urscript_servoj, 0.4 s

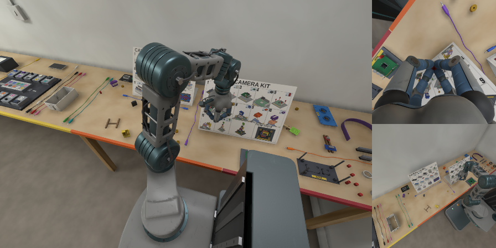R joints 67 54 6 112 0 62 -34, -40 -438 157, 1 0 -100, 7 -100 0, 7, tips 0 -13 156, 13 0 156, 0 13 156, -13 0 156. Torso joints 553. Base. Head -74 50. Camera -40 89 720, 17 -61 -77, -96 -27 0
servoj([1.1657, 0.9344, 0.1008, 1.9628, -0.0084, 1.0849, -0.5910])
rq_move(243)
set_thumb([0.000, -0.013, 0.156])
set_index([0.013, 0.000, 0.156])
set_middle([0.000, 0.013, 0.156])
set_ring([-0.013, 0.000, 0.156])
set_torso([0.553])
set_base([0.000, 0.000, 0.0000])
set_head([-1.2987, 0.8782])

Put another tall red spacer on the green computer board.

servoj([1.3636, 0.9628, 0.1064, 1.9536, 0.0008, 1.0792, -1.1199])
rq_move(255)
set_thumb([0.000, -0.010, 0.155])
set_index([0.008, 0.000, 0.153])
set_middle([0.000, 0.007, 0.153])
set_ring([-0.007, 0.000, 0.153])
